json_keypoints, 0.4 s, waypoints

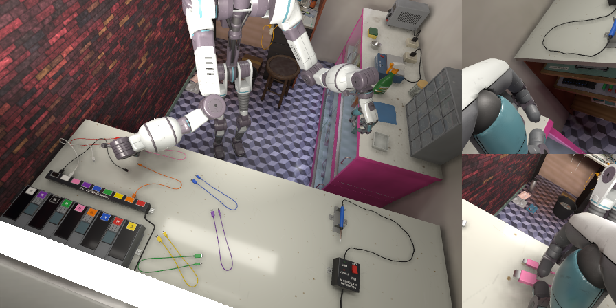R 430 -613 30, -4 -10 -99, -88 48 -2, 0, tips 25 44 132, 27 73 135, 9 54 82. L 621 482 201, 0 1 -100, -94 -34 -1, 2, tips 24 -42 133, 27 -75 135, 9 -54 93. Base. Camera 1141 -333 1102, -48 15 -86, 23 97 5
{"right": {"points": [434.7, -600.6, 149.2, 438.9, -617.7, 30.1, 421.4, -608.0, 29.8], "thumb": [24.6, 44.0, 132.4], "index": [27.4, 73.0, 134.6], "middle": [8.9, 54.4, 82.0]}, "left": {"points": [620.7, 480.9, 321.3, 610.4, 478.5, 201.3, 631.4, 486.2, 201.4], "thumb": [23.9, -41.7, 132.9], "index": [26.9, -74.9, 135.5], "middle": [9.0, -54.0, 92.8]}, "base": [0.0, 0.0, 0.000]}

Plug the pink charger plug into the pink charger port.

{"right": {"points": [435.7, -600.7, 148.9, 439.0, -618.1, 29.8, 421.6, -608.2, 29.6], "thumb": [25.1, 50.4, 130.9], "index": [27.9, 66.6, 133.0], "middle": [8.9, 55.4, 79.0]}, "left": {"points": [620.4, 481.0, 321.1, 609.9, 478.0, 201.1, 631.1, 485.8, 201.2], "thumb": [23.8, -41.5, 132.9], "index": [26.6, -74.2, 135.1], "middle": [9.0, -54.0, 93.4]}, "base": [-0.1, 0.1, 0.000]}
